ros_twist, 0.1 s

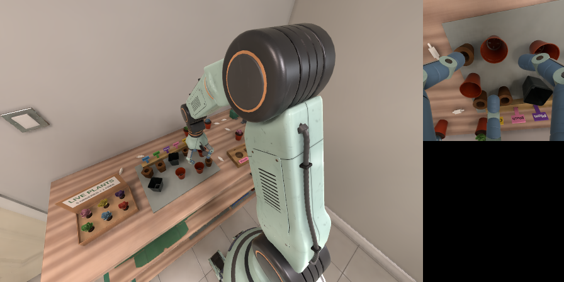R 426 -12 993, 0 0 -100, 61 80 0, 71, tips 0 -47 147, 36 21 147, -36 21 147. Base. Head -33 46. Camera 39 166 1534, 58 -38 -72, -55 -84 0

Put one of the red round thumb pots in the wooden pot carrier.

twist: {linear: {x: 0.001, y: -0.003, z: -0.077}, angular: {x: -0.02, y: 0.00, z: -0.05}}
gripper: {position: 0.052}
thumb: {thumb_x: 0.000, thumb_y: 0.000, thumb_z: 0.000}
index: {index_x: 0.000, index_y: 0.000, index_z: 0.000}
middle: {middle_x: 0.000, middle_y: 0.000, middle_z: 0.000}
cmd_vel: {linear: {x: 0.000, y: 0.000}, angular: {z: 0.00}}
head: {pan: 0.00, tilt: 0.00}
